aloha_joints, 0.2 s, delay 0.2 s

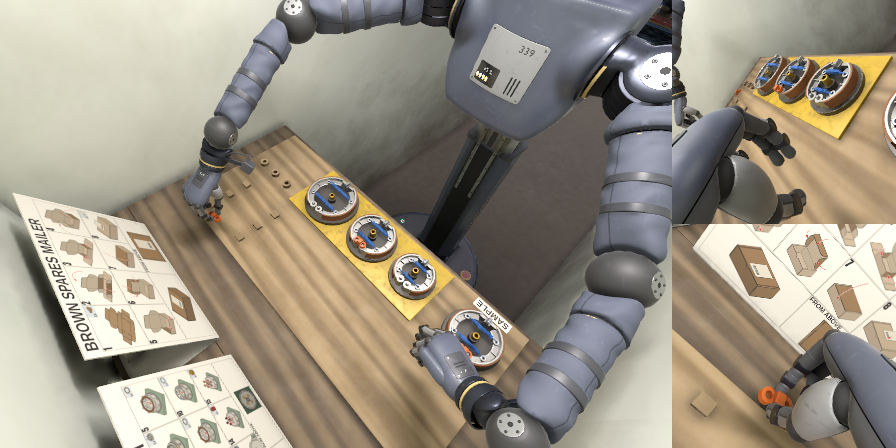R joints 81 38 -113 55 93 -25 12, 707 -322 98, 0 0 -100, 98 18 0, 1, tips 15 34 124, 16 57 126, 7 44 66, -9 41 58, -21 41 53. L joints 55 33 -41 46 98 -103 -113, 565 273 144, 1 -24 -97, 44 87 -21, 31, tips 15 -24 124, 24 -70 125, 7 -70 126, -10 -40 66, -22 -39 60. Torso joints 787. Base. Camera 806 239 800, -39 -40 -83, -75 66 3
[0.962, 0.574, -0.712, 0.800, 1.713, -1.792, -1.969, 0.33, 0.015, -0.024, 0.124, 0.024, -0.070, 0.125, 0.007, -0.070, 0.126, -0.010, -0.040, 0.066, -0.022, -0.039, 0.060, 1.409, 0.662, -1.979, 0.965, 1.625, -0.445, 0.204, 0.02, 0.015, 0.034, 0.124, 0.016, 0.057, 0.126, 0.007, 0.044, 0.066, -0.009, 0.041, 0.058, -0.021, 0.041, 0.053, 0.787, 0.000, 0.000, 0.000]

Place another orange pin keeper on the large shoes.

[0.962, 0.573, -0.712, 0.797, 1.713, -1.793, -1.971, 0.33, 0.016, -0.023, 0.124, 0.024, -0.069, 0.125, 0.007, -0.070, 0.126, -0.010, -0.040, 0.065, -0.021, -0.039, 0.060, 1.412, 0.630, -1.971, 0.929, 1.628, -0.465, 0.212, 0.00, 0.017, 0.045, 0.121, 0.018, 0.046, 0.122, 0.007, 0.045, 0.063, -0.010, 0.044, 0.056, -0.021, 0.041, 0.051, 0.787, 0.000, 0.000, 0.000]
